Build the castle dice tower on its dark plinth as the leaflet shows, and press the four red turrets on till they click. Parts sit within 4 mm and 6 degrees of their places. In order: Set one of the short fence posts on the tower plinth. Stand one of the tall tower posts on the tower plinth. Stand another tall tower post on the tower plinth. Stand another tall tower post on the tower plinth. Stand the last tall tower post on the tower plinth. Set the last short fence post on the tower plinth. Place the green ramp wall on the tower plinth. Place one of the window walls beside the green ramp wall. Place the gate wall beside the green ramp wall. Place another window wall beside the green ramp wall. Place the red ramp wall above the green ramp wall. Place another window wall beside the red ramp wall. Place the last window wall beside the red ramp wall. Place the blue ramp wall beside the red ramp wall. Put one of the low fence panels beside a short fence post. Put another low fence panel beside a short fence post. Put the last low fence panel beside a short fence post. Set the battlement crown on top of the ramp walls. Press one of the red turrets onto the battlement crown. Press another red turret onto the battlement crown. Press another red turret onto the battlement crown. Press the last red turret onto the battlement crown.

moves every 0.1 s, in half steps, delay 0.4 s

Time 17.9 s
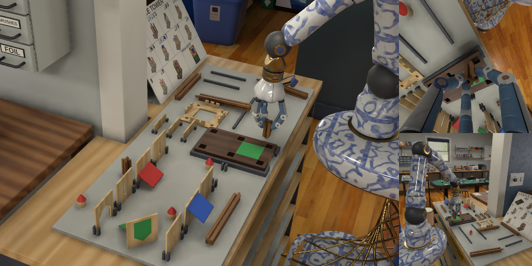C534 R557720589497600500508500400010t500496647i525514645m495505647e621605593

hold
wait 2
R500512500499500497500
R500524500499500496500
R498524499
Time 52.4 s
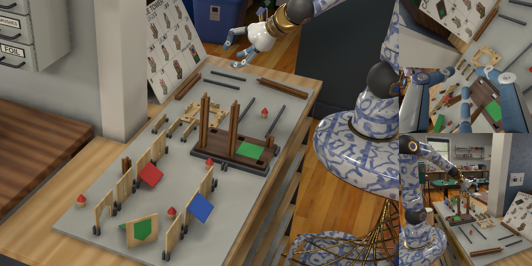C534 R531679620440574530568568472046t500469647i526515646m473516647e645602605

R466540596451572493500
R466548596455576490500
R465554598459578490500
R465560598464576487500e379570542
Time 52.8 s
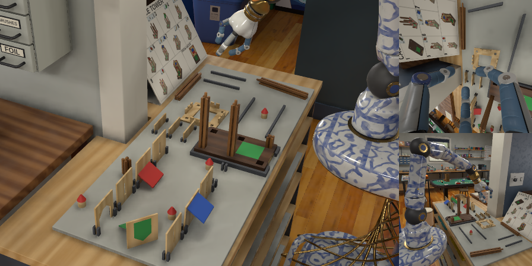C534 R524685641455587523542543420046t500469647i526515646m473516647e629603605

R466566596469576487500e382584551
R465572592473572486500e393598562
R468580589478568486500
R472588579482564485500
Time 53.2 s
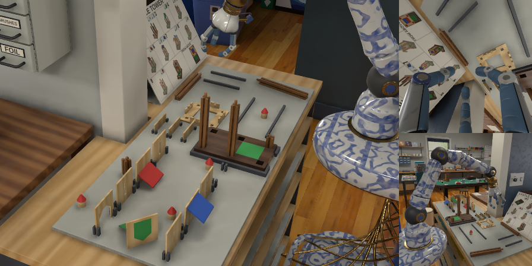C534 R517695661473595514492512401046t500469647i526515646m473516647e604611610

R474596567486558486500
R480592550491548488500
R489582532494536492500
R495554515497522497500
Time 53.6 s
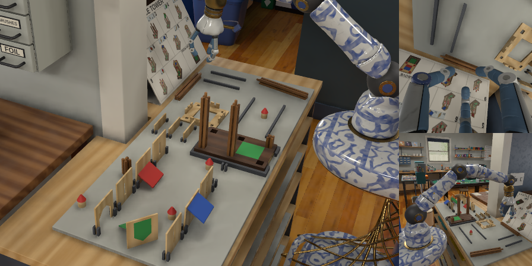C534 R511711680490599505443498418046t500469647i526515646m473516647e581632623

R497522503498508499500
hold
R500498500
hold
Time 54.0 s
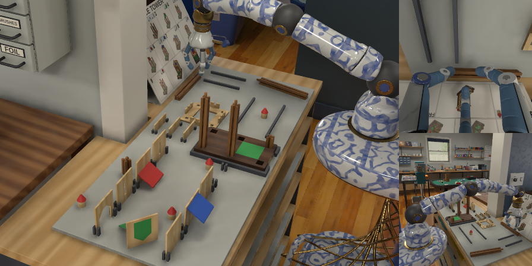C534 R508730689500600500420500440046t500469647i526515646m473516647e571657637

hold
Rt500511501i494497502m493504500
Rt500507503
Rt500507503
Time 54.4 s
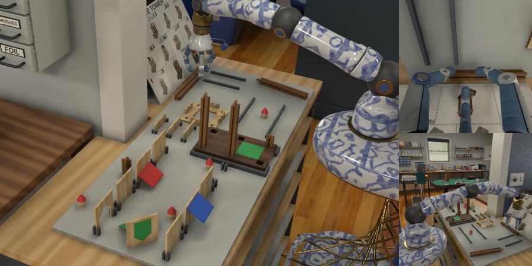C534 R508731690500600499419500441046t500469647i526515646m473516647e571660639

Rt500510500i494497501
Rt500513498i494497501
Rt500514497i494496501
Ri492495499
Rt500504499i491494498
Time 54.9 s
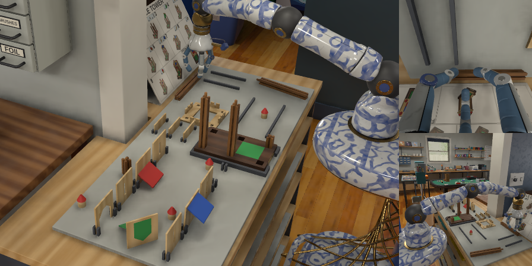C534 R508731690500600499419499441042t500476649i522513648m467519647e571659639

Ri492495497
hold
hold
R496512492
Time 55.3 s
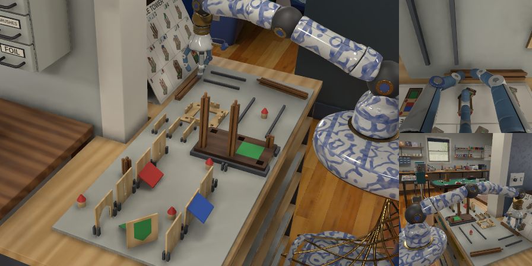C534 R508731690500600499419499441028t500491647i515509649m466520647e571659639

R492524487501500498500
R493530489
R497530497
R500528500
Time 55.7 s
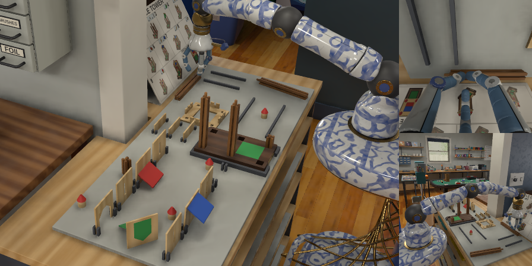C534 R508731690500600499419499441022t500492647i508505647m466520647e571659639

R500524500
R500514500
hold
hold
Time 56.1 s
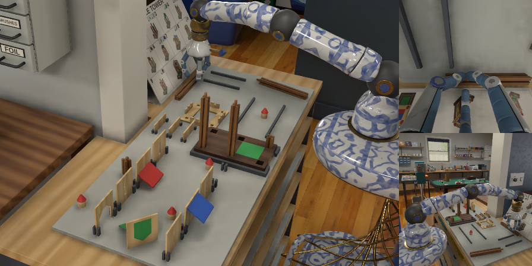C534 R507737688501600500419500441022t500492647i508504647m466520647e570662638

R500500500
hold
hold
R497500501t500504500i495498500m505497500
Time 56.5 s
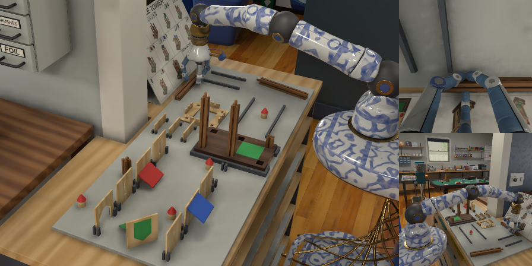C534 R507740688501600500419500441022t500492647i508504647m466520647e569663638

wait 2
Rm505497500
Rm505497500
hold
Rm505497500
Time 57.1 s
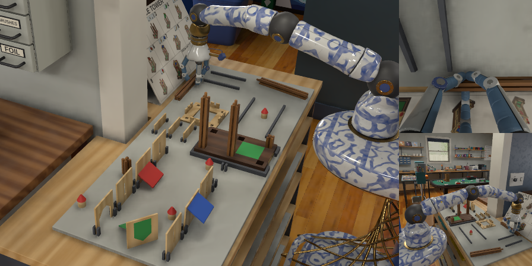C534 R507740688501600500419500441017t500493648i507504648m470517647e569664638

Rt500510494i487493492m510494496
Rt500518490i478487484m519489491
R499500502t500524484i471483475m527485484
R499490502t500523485i472483476m526485485
R500476500m525485486
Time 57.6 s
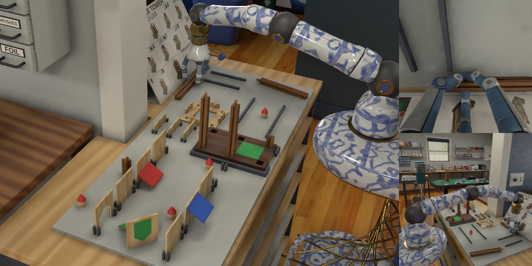C534 R507740688501600500419500441014t500493648i507504648m474515647e569664638

R500458500
R500450500
R502466501
hold
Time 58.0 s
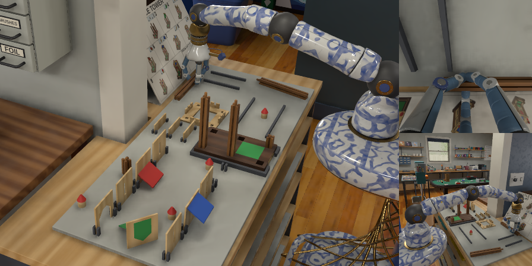C534 R507739688501600500419500441010t500496647i505504647m477514646e569664638

hold
hold
R500498500
R499494496500502500500
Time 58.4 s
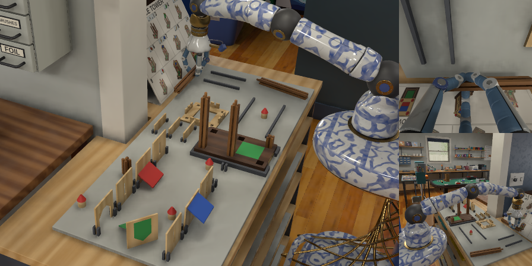C534 R507731688501600500419500441010t500496647i505504647m476514646e570661638

R502474482492520504500
R506452466483540507500
R510444448472558507500
R512448436464568506500e518442479
R513456434459574502500
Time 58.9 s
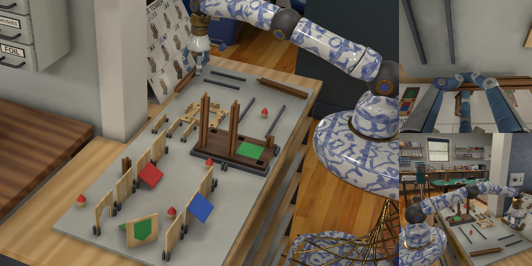C534 R507731688501600500419500442010t500496647i505504647m476514646e570660638

R512460436456574497500
R511466440454572492500
R510470442451572489500
R509472444448570484500
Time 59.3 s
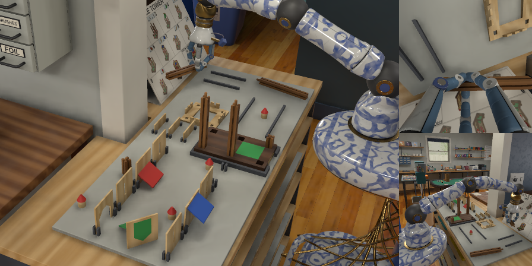C534 R508721678493598483403489477010t500496647i505504647m476514646e574649635

R511474445448566479500
R511476446447562477500
R509478446444560473500
R509478446443556469500e508488496
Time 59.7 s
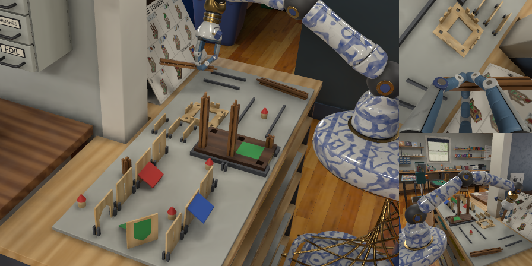C534 R510713664481590460406495533010t500496647i505504647m476514646e578640633

R509480446443552465500e505490493
R509480444441548462500
R511480445438544459500
R510482442437538456500
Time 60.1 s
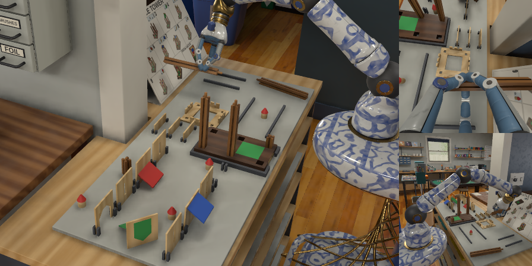C534 R511708652471574440433529568010t500496646i505504647m476514646e582636632

R510482438437534456500
R511482434436530454500
R512482432435526449500
R512482426435520449500e497496486
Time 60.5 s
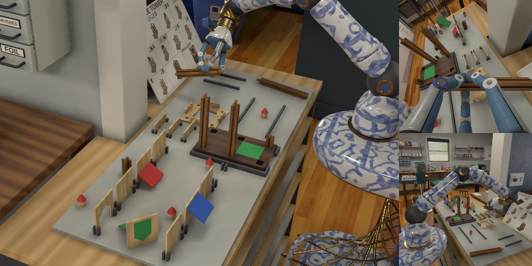C534 R513703639464554424472572564010t500496646i505504647m476514646e583633631

R512484419437516450500
R511496423445510457500
R510506436457504466500
R505508462477502481500
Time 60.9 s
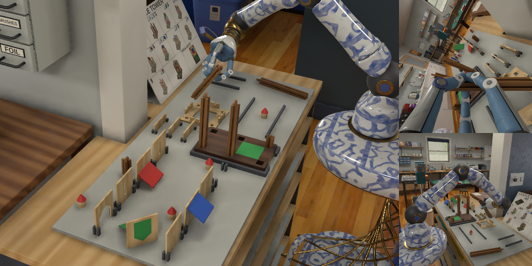C534 R515698625459529413513596525010t500496646i505504647m476514646e584632631

R503504486492500493500
hold
R499500502
hold
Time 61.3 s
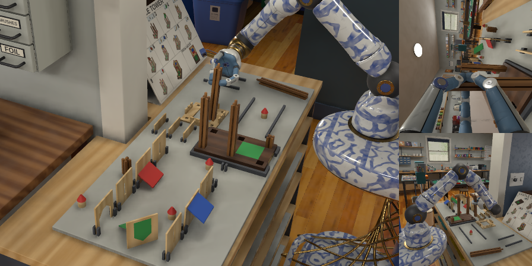C534 R517696610457507410544589485010t500496646i505504647m476514646e583631628

hold
hold
R501504492499500502500
R499510485501500504500
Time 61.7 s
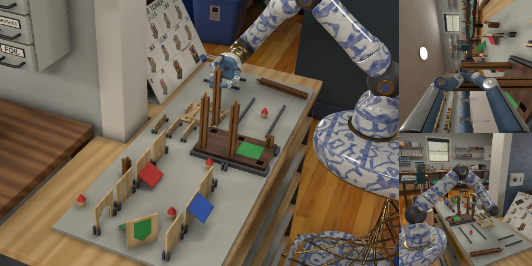C534 R517697608457505410547587482010t500496646i505504647m476514646e583632628

R498518489501500504500
R499522497
R500514500
hold
R500500500
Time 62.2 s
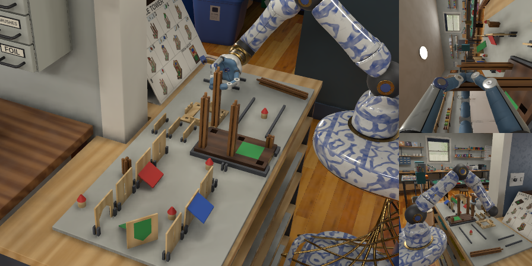C534 R517698606457504410545587482010t500496646i505504647m476514646e582632627

hold
hold
hold
R502500501498500499500
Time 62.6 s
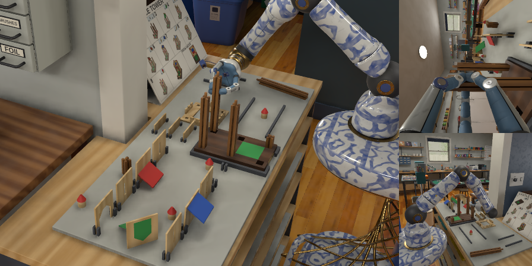C534 R517701606457504410544588482010t500496646i505504647m476514646e581634628

hold
R502504501
R500506500
R500508500
R500510500
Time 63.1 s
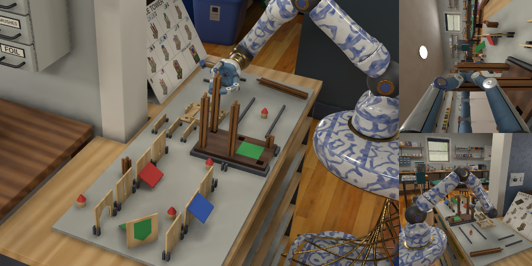C534 R517701606457503410545588482010t500496646i505504647m476514646e581634628

R500512500
R500510500
R500506500
hold
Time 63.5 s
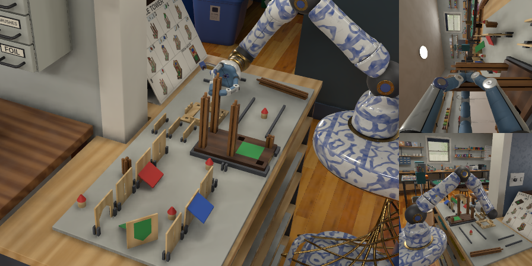C534 R517703606457503410545588481010t500496646i505504647m476514646e580635628

hold
hold
R500508500
R500516500
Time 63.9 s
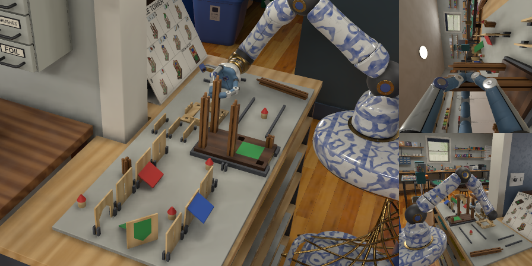C534 R517704606457503410545588481010t500496646i505504647m476514646e579637629

R500514500
hold
hold
hold
R502500501t500521486i473483477
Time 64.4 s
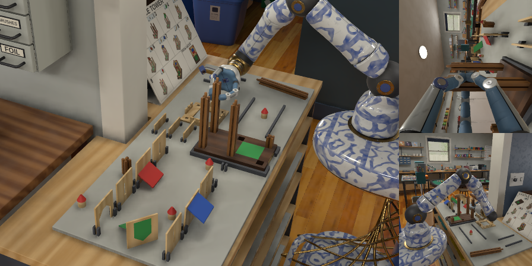C534 R517706606457503410545588482010t500496646i505504647m476514646e579638629

R501500503t500509492i484490486m518490491
Rt500487499i508503497m504498498
Rt500468502i522512500m494504501
R500500500500502500500t500473501i524514501m492506501
Rt500478500i523515501m491507501
Rt500493499i512507500m496503501
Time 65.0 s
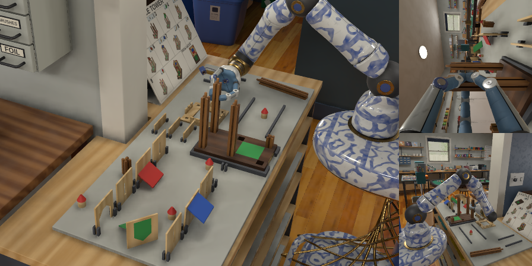C534 R517707606457503410545588482010t500495646i505504647m476513646e578638630

Ri505503500
Rt500501500
Rt500501500i499500500
R506498513m501499500
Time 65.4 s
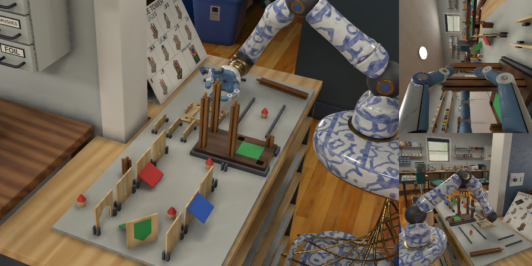C534 R517707606456503410545587481051t500466647i527515647m470518646e579638630

R518498534501500498500t500506498i492495498m509495497
R532500560505498493500t500502500i499499500m502498500e521496535
R545504578510496483500t500504499i495497499m506496498
R556508588519494471500t500510498i488493496m513492496
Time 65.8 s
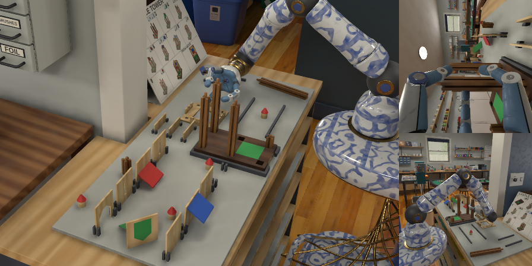C534 R517707606456503410545587481057t500464647i532518646m469519647e579638630

R559510589526494458500t500500501i501500501m498501501
R560514587530496451500
R560514583535496449500t500494502
R556514580538500448500
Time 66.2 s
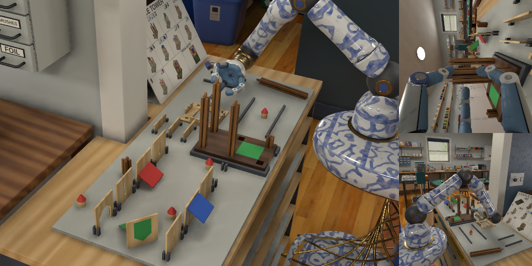C534 R523707617457509410550585485048t500467646i528516646m473516646e582637635

R554514575540502448500i501501500e501484475
R551516571542504449500
R550518569543508450500
R550518569545510452500
